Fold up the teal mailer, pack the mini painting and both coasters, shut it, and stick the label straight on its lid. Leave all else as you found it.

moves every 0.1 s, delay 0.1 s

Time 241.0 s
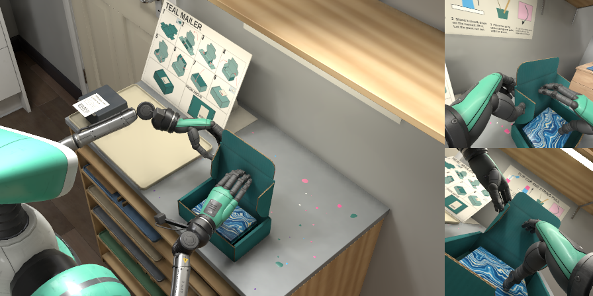C544 R506790500543564564535423554096t514476616i521618617m504619618r487618614l472615595e472785371 L498772524551566445415528455016t515461620i519428624m504431623r487429622l473427610e377763507

Rt503489493r500503499 L512505491487494500500t503482492i501525493m501509499r500502500l500502500
R501507501t504488493 L511505493489495501500t501487494i501526492m501508499r500507500l500506500
Rt505487493 L510505494490496502500t501488495i500524492m500507499r500508500l500508500
Rt506487492 L509505495493498502500t501484492i499525491m500507498r500508500l500508500
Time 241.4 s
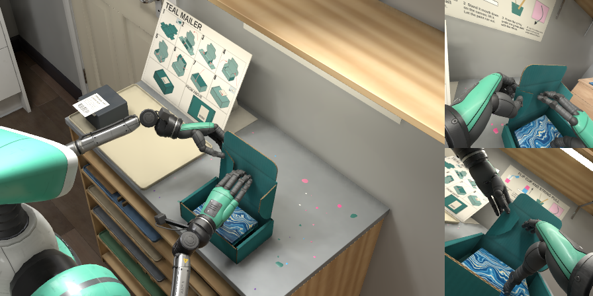C544 R506790500543564563535423554096t512472613i521618617m504619618r486619614l472615594e472785371 L502772522557556439420519443000t518451617i522436624m505440622r487433622l473431610e378766504

Rt502488492r501503499 L508505495t501482491m500507498r500506500
Rt506488491r501502499 L507506495t500481490i497524491m500507498l500503500
Rt503489491r502502499 L507505495t499480489i496524490l500502500
Rt503489491 Lt499479489i497525489m500508497r500502500l500503500
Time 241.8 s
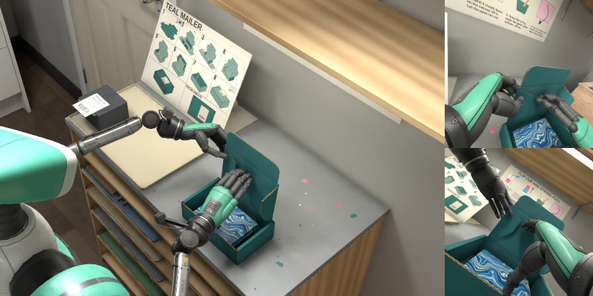C544 R506789500542565563536424555096t514466610i521618617m504619618r487620614l472615594e472785372 L503772522558553438421516440000t518452618i520438624m504441623r487440622l473438610e380766504

Rt505490491r501501500 L504506496500501501500
Rt503492492
Rt502491491
Rt502493492r501500500 Lt498480489i496527488m501509496r500501500
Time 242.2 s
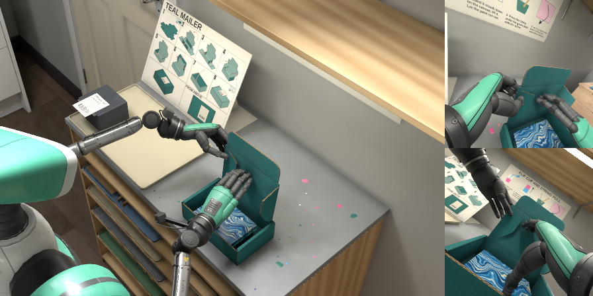C544 R506789500542565563536424555096t515463607i521618617m504619618r488621614l472615594e473785372 L504773522558553438422516440000t519452619i523437625m504442623r487442622l473440610e380766504

Rt499492492r500499500
Rt496493492
Lt498485493i497520492m500507497
Rr500499501 L501503497504503500500t499495498i499507498m500502499
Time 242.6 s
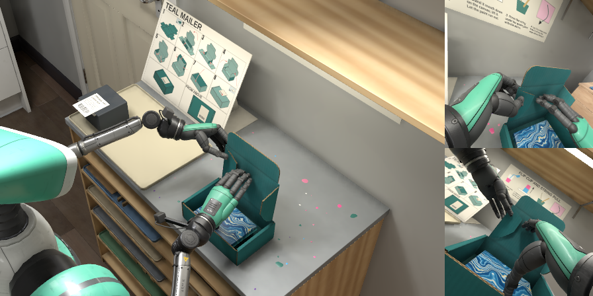C544 R506790500542565563536424555096t513463605i521618617m504619618r488621613l472615594e473785372 L503772522558553438422516440000t519452619i523438625m504442623r487443622l473440610e380766504

L498501500508506499500t500501500i501499500m500499500r500499500l500499500
Rt498493494r500498501 L494500502510507500500i501499500m500499500r500498500l500498500
Rr499498501 L491498503511507500500t500503500i501500499m500499499r500497500l500497500
L489497505512506501500t499503500i500501499m500499499r500496500l500497500
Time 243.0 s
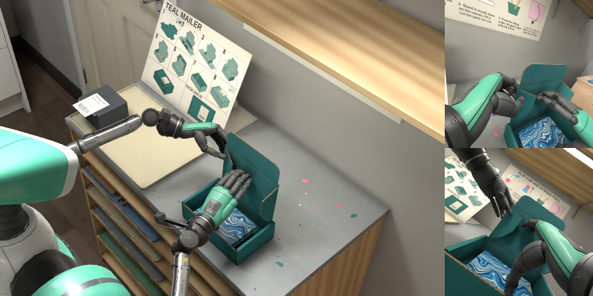C544 R506790500542565563536424554096t513463605i521618617m504619618r489620613l472615594e472785372 L502772522554559440418522447004t519454619i523431626m504437624r487441622l473439610e380765504

Rr497499501 L489497507513506501500t499509502i500500499m500497499r500493500l500493500
Rr497499501 L491497508512506501500t497522504i499495499m501489500r500490500l499487500
L493498509510506501500t497525505i498493499m501485501r500485500l500486500
Rr497499501 L494499512i498494498m500490501l500489500
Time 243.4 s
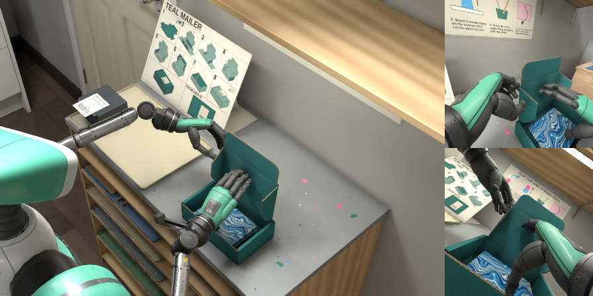C544 R506790500542565563536424554096t511463605i521618617m504619618r489619614l472615594e472785372 L497772524549569447414529458026t517468622i523423626m504430624r487432622l473429610e377763506

L495499515503501501500i498496499m500497501
L499491517505501505500t499503500i499500500
Rr499500500 L502482519510501509500i500503501
L504476519512500511500t500501500i500505501
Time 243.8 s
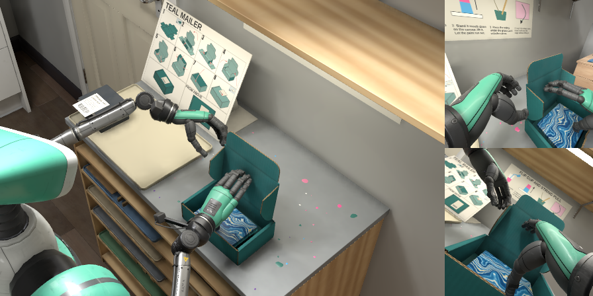C544 R506790500542566563536425555096t510463605i521618617m504619618r486619615l472615594e473785372 L495769530544575451411528463045t515481624i521419625m504424625r487423622l473421610e378760509

L507476519512498512500t500501500
L516473516509495511500
Rr500500499 L526471513505492511500
L533471507503490510500
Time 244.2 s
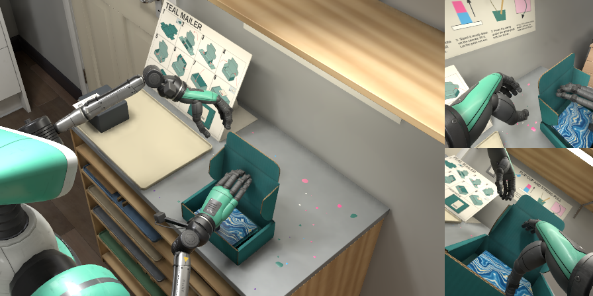C544 R506790500542566562536425555096t510463605i521618617m504619618r486619614l472615594e473785372 L499759538533587464409519462043t515482624i521424625m504424625r487423622l473421610e386750514

Rr501501499 L535474499502490508500
Rr501501500 L534484483501494505500
L531494469500497502500
L530499460e517499492
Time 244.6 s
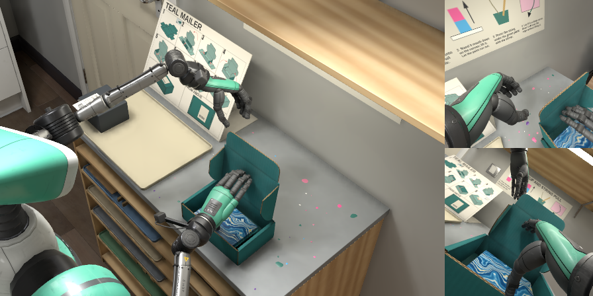C544 R506790500541566562536425555096t510463605i521618617m504619618r487619614l472615594e473785372 L512750535528591469412511453043t515482624i521424625m504424625r487423622l473421610e401739513

L528499461
L518500475
L508501490
Rr500501500
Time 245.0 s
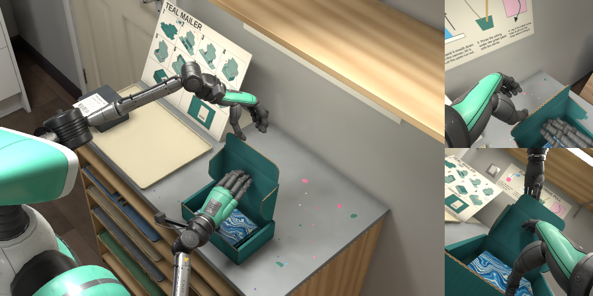C544 R506790500542566563536425555096t510463604i521618617m504619618r488619614l472615594e473785372 L521750522528591470413511452042t515481624i521424625m504424625r487423622l473421610e407739510

Lt500502500
hold
Rr500502499
Lt500503501
Rr500502499
Rt501493495
Lt501503500
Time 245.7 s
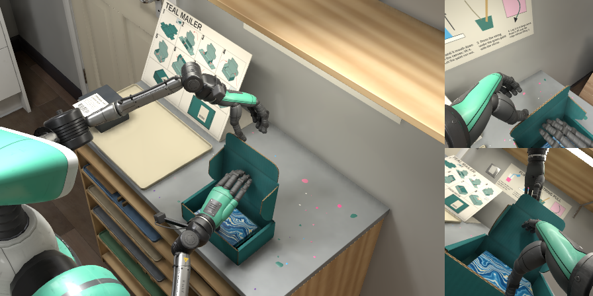C544 R506790500542566563536425555096t509463604i521618617m504619618r488619614l472615594e473785372 L521750522528591469413511452043t515482625i521424625m504424625r487423622l473421610e407739510

hold
Rt504493494r500503499
Rt502493494
Rt502494494
hold
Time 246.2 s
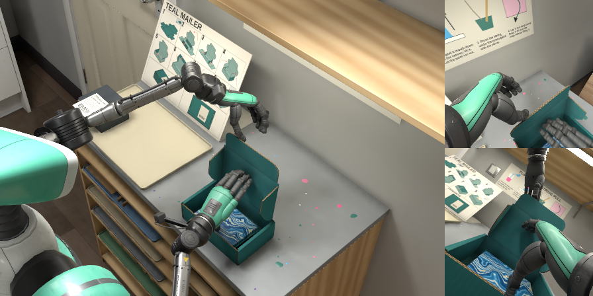C544 R506790500542566562536425555096t509463606i521618617m504619618r488619614l472615594e473785372 L521750522528591469413511452043t515483625i521424625m504424625r487423622l473421610e407739510

Rt504493494 Lt500502500
Rt505493495
Rt504493495
Rr499503498 Lt499503500
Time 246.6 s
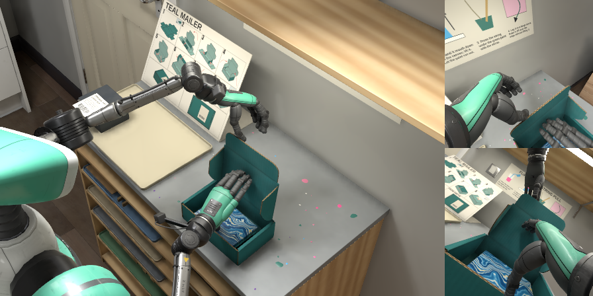C544 R506790500542566562536425555096t510463605i521618617m504619618r488619614l472615594e473785371 L521750522528591469413511452043t515482625i521424625m504424625r487423622l473421610e407739510

hold
Rr499504498
hold
hold
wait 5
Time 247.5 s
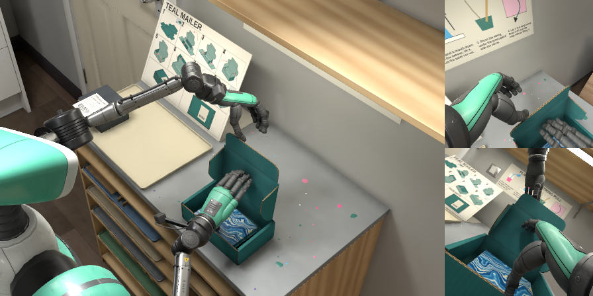C544 R506790500541566562536425556096t511463605i521618617m504619618r488619614l472615594e473785371 L521750522528591469413511452044t515483624i521424625m504424625r487423622l473421610e407739510

Lt500502499
Rr499504499
hold
hold
Lt499503501
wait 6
Rt503494496r499503498
hold
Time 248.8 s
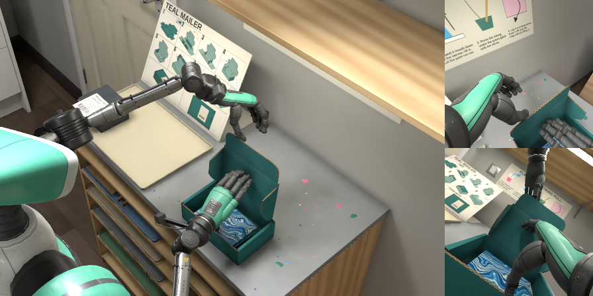C544 R506790500541566562536425556096t512463605i521618617m504619618r487619614l472615594e473785371 L521750522528591469413511452043t515482624i521424625m504424625r487423622l473421610e407739510

hold
hold
Rt503494494
Rt499495494
hold
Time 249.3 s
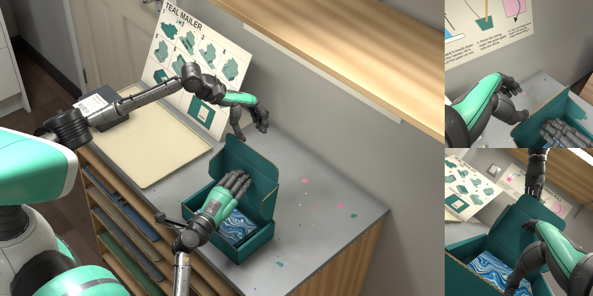C544 R506790500541567562536425556096t511463606i521618617m504619618r487620614l472615594e474785372 L521750522528591469413511452044t515483624i521424625m504424625r487423622l473421610e407739510

hold
Rt500495496
Rr500502499
hold
hold
Rr500502499
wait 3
Rr500501500
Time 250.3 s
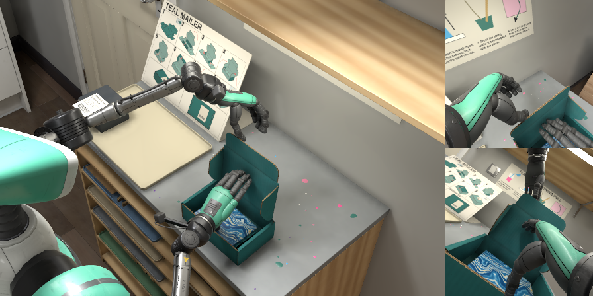C544 R506790500542566562536425555096t510463605i521618617m504619618r487620614l472615594e473785372 L521750522528591469413511452044t515483624i521424625m504424625r487423622l473421610e407739510

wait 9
Lt500501500
Rr500501500
hold
hold
hold
hold
hold
hold
hold
hold
Rt501496496
hold
hold
Rr500501499
hold
hold
hold
hold
hold
Lt501502501
Rr499500500
hold
hold
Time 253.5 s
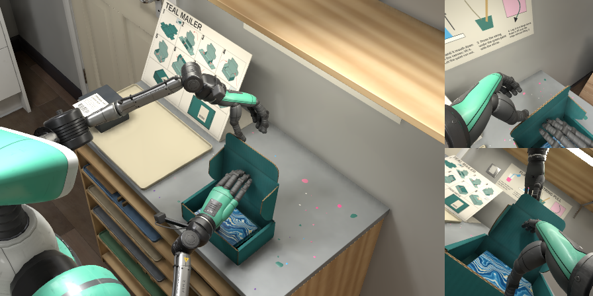C544 R506790500542566562536425555096t510463604i521618617m504619618r487619614l472615594e473785372 L521750522528591469413511452044t515483625i521424625m504424625r487423622l473421610e407739510

Lt500501500
hold
Lt500500499
hold
hold
Rr500501500
Rt500496497
hold
hold
Lt500502500
Rr500501500
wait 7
Lt500503501
hold
hold
Rr499501500
hold
hold
Lt501502500
hold
Rr499501499 Lt501502499
hold
hold
Lt500502500
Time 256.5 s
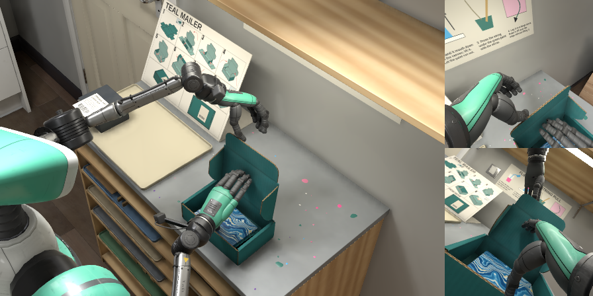C544 R506790500542566563536425555096t510463605i521618617m504619618r487619614l472615594e473785371 L521750522528591469413511452044t515483624i521424625m504424625r487423622l473421610e407739510

hold
Rr500501500
hold
hold
hold
hold
hold
Lt500501501
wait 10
Rt500497497
Lt500502499
hold
hold
hold
hold
hold
Lt500502501
hold
Rr499501499
hold
hold
hold
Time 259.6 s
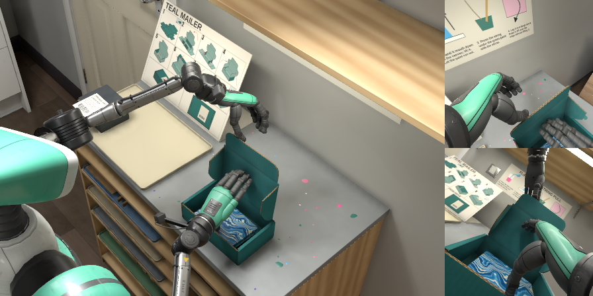C544 R506790500542566562536425555096t510463604i521618617m504619618r487619613l472615594e473785372 L521750522528591469413511452044t515483625i521424625m504424625r487423622l473421610e407739510

hold
hold
Rr500501500
hold
hold
Rr500501500
hold
hold
Rr499501500
hold
hold
hold
Lt500501499
hold
hold
Lt500502500
Rr500501500
hold
Lt500502501
hold
hold
hold
Lt500502500
hold
hold
Rt501497498
hold
hold
Rr499501499
Lt500503500
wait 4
Rr500501500
hold
Lt500502500
hold
hold
Lt501501501
hold
hold
hold
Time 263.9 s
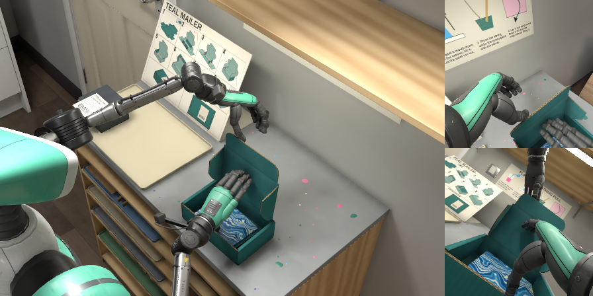C544 R506790500542566563536425555096t510463605i521618617m504619618r488619614l472615594e473785372 L521750522528591469413511452044t515483625i521424625m504424625r487423622l473421610e407739510

Lt500501500
Lt500501499
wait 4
Lt500502500
hold
hold
hold
L498501492500499500500
L495501484500497501500
L493501479500496501500t501503501
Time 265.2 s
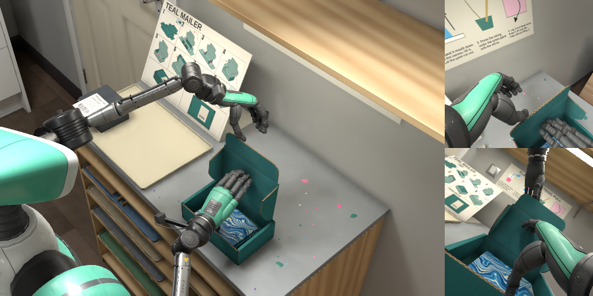C544 R506790500542566563536425555096t510463604i521618617m504619618r488619614l472615594e473785371 L520750521529591469413511452043t514482624i521424625m504424625r487423622l473421610e407739510

L493502479499497501500
Rr499502499 L493504481499498501500
L492506484500499502500t503507501
L492508485502500501500t503509501
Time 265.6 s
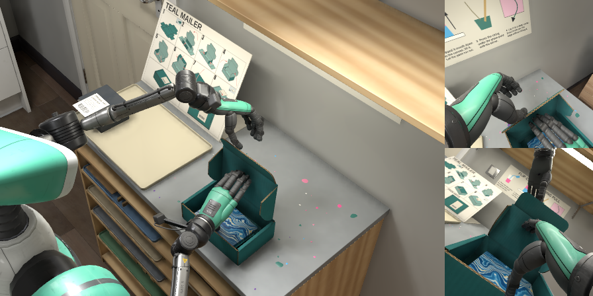C544 R506790499543565563535424554096t509463605i521618617m504618618r488618614l472615594e472785371 L517750514529591471415510448039t513478624i521424625m504424625r487423622l473421610e403742511

Rr499503499 L493508486504500500500t503510501
Rm500501499r499504499 L494510487505500500500t503511501
L496511489506500500500
Rr498504499 L499513492507500498500t502511500
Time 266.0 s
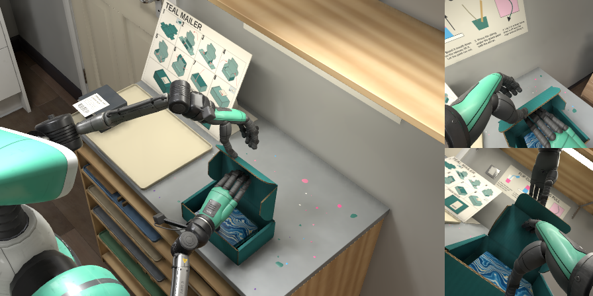C544 R506790499542565563535424554096t509463605i521618617m504618618r488618614l472615594e472785371 L514752508529592475415513448040t515479624i521424625m504424625r487423622l473421610e400745511

L501515494507500497500t501511500
Rr498504499 L503516496506500496500
Rm500500501r498504498 L504516498505500496500t501508500
L504511499503500497500
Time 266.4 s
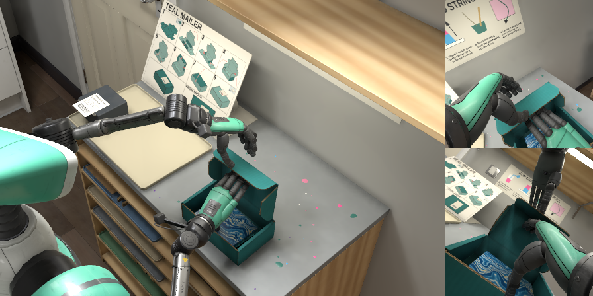C544 R506790500542565563536424555096t509463604i521618617m504619617r487619614l472615594e472785371 L513757506533593484416521450046t515485624i521424625m504424625r487423622l473421610e397748511

Rr499504498 L503506500t501504500
Lt501502501
L502504501t501500501
Lt501499501
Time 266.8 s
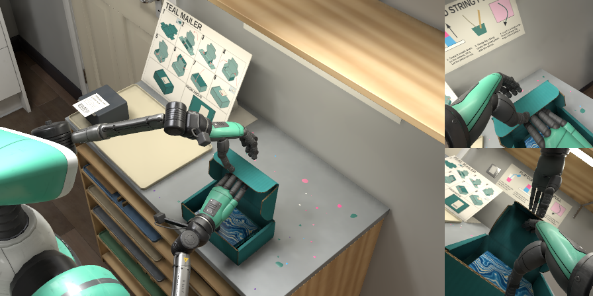C544 R506790500542566562536425555096t509463604i521618617m504619618r487620614l472615594e473785372 L514759506536593487417525450049t516488624i521424625m504424625r487423622l473421610e396749511

Rr500503499 Lt501498500
Rm500500499 Lt500498500
Rt502498498r500502499 Lt500498500
Lt500497500
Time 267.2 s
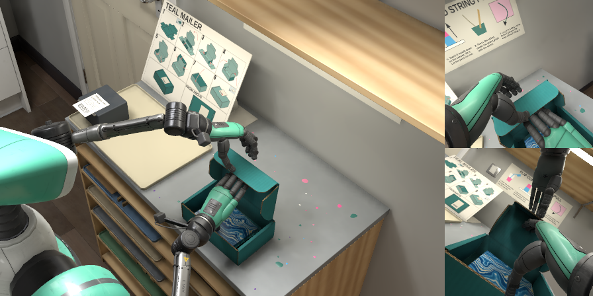C544 R506790500541566562536425556096t509463604i521618617m504618618r487621613l472615594e473785372 L514759506535593487417525450047t516486625i521424625m504424625r487423622l473421610e396749511

Rr500501500
Rr501500500 Lt500497499
Rt501497498m500501500r500499500 Lt500497499
Rm500501500
Rr500498500 Lt499498500
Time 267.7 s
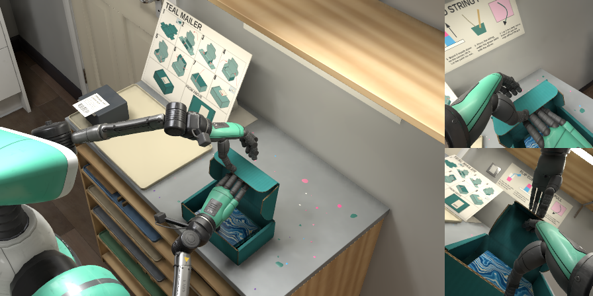C544 R506790500541567562536425556096t510463605i521618617m504619618r487621613l472615594e474785372 L514759505535593487417525450044t516483624i521424625m504424625r487423622l473421610e396749511

Rr500499501
hold
hold
Lt498499500
hold
hold
hold
hold
Lt498500500
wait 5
Lt497500501
hold
Lt497501500
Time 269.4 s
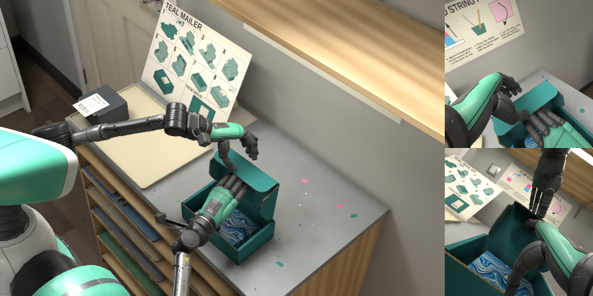C544 R506790500541566562536425556096t510463605i521618617m504619618r487620614l472615594e473785372 L514759505536592487417525450043t515482625i521424625m504424625r487423622l473421610e396750511

hold
hold
Rt501498498
Rr500499500
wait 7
Rt501497498
hold
hold
hold
Rt505496497
Rt505496497
Rt502496498r500501500
